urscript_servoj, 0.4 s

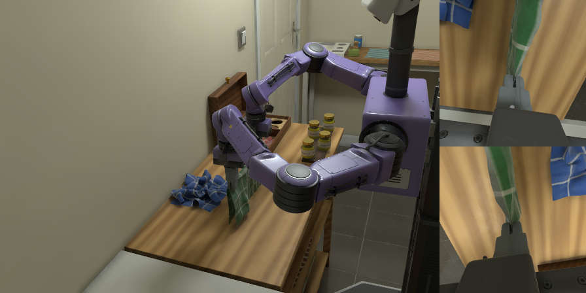R joints 112 11 75 88 -38 -97 15, 469 37 956, 0 1 -100, 100 -6 0, 2. L joints 95 59 94 108 -44 -120 -3, 482 250 955, -1 0 -100, -100 5 1, 2. Torso joints 689. Base. Camera 77 1286 1642, 35 -82 -45, -93 -36 -7
servoj([1.9544, 0.1893, 1.3101, 1.5343, -0.6714, -1.6872, 0.2652]) # right
rq_move(250) # right
servoj([1.6554, 1.0345, 1.6367, 1.8799, -0.7659, -2.0932, -0.0593]) # left
rq_move(249) # left
set_torso([0.689])
set_base([0.000, 0.000, 0.0000])

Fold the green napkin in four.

servoj([1.9471, 0.3703, 1.2960, 1.6093, -0.6967, -1.7254, 0.1762]) # right
rq_move(248) # right
servoj([1.6560, 0.8178, 1.6299, 1.7653, -0.7832, -2.0708, 0.0294]) # left
rq_move(243) # left
set_base([0.000, 0.000, 0.0003])
